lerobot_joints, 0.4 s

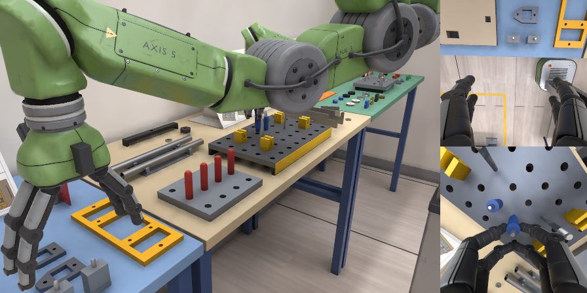R joints 1 -2 47 61 131 133 -5, 524 -205 967, 0 0 -100, -71 71 0, 17, tips 18 -16 147, 18 16 147, -18 7 143, -18 -6 143. L joints 66 -14 77 48 58 -145 82, 255 585 1053, 0 0 -100, 0 -100 0, 126, tips 18 74 147, 18 -74 147, -18 -74 147, -18 74 147. Torso joints 848. Base. Camera -111 759 1322, 58 -72 -38, -78 -63 -1
{"right_j1.pos": 0.9, "right_j2.pos": -2.4, "right_j3.pos": 47.4, "right_j4.pos": 60.6, "right_j5.pos": 130.7, "right_j6.pos": 133.2, "right_j7.pos": -5.1, "right_grip.pos": 13, "right_thumb_x.pos": 18.4, "right_thumb_y.pos": -16.4, "right_thumb_z.pos": 146.6, "right_index_x.pos": 18.4, "right_index_y.pos": 16.3, "right_index_z.pos": 146.7, "right_middle_x.pos": -18.4, "right_middle_y.pos": 6.8, "right_middle_z.pos": 143.0, "right_ring_x.pos": -18.4, "right_ring_y.pos": -6.3, "right_ring_z.pos": 143.0, "left_j1.pos": 65.9, "left_j2.pos": -13.6, "left_j3.pos": 76.9, "left_j4.pos": 48.2, "left_j5.pos": 57.9, "left_j6.pos": -145.1, "left_j7.pos": 81.9, "left_grip.pos": 100, "left_thumb_x.pos": 18.4, "left_thumb_y.pos": 74.0, "left_thumb_z.pos": 146.6, "left_index_x.pos": 18.4, "left_index_y.pos": -74.1, "left_index_z.pos": 146.5, "left_middle_x.pos": -18.4, "left_middle_y.pos": -74.1, "left_middle_z.pos": 146.5, "left_ring_x.pos": -18.4, "left_ring_y.pos": 74.1, "left_ring_z.pos": 146.5, "t1.pos": 847.5, "forward.pos": 0.0, "left.pos": 0.0, "turn_left.pos": 0.0}

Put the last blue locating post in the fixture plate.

{"right_j1.pos": 0.8, "right_j2.pos": -1.7, "right_j3.pos": 44.9, "right_j4.pos": 60.7, "right_j5.pos": 132.6, "right_j6.pos": 130.4, "right_j7.pos": -3.1, "right_grip.pos": 2, "right_thumb_x.pos": 18.4, "right_thumb_y.pos": -6.9, "right_thumb_z.pos": 143.2, "right_index_x.pos": 18.4, "right_index_y.pos": 2.3, "right_index_z.pos": 141.6, "right_middle_x.pos": -18.4, "right_middle_y.pos": 4.6, "right_middle_z.pos": 141.6, "right_ring_x.pos": -18.4, "right_ring_y.pos": -3.3, "right_ring_z.pos": 141.8, "left_j1.pos": 66.0, "left_j2.pos": -13.6, "left_j3.pos": 76.9, "left_j4.pos": 48.2, "left_j5.pos": 57.9, "left_j6.pos": -145.1, "left_j7.pos": 81.9, "left_grip.pos": 100, "left_thumb_x.pos": 18.4, "left_thumb_y.pos": 74.0, "left_thumb_z.pos": 146.6, "left_index_x.pos": 18.4, "left_index_y.pos": -74.1, "left_index_z.pos": 146.5, "left_middle_x.pos": -18.4, "left_middle_y.pos": -74.1, "left_middle_z.pos": 146.5, "left_ring_x.pos": -18.4, "left_ring_y.pos": 74.1, "left_ring_z.pos": 146.5, "t1.pos": 847.5, "forward.pos": 0.0, "left.pos": 0.0, "turn_left.pos": 0.0}
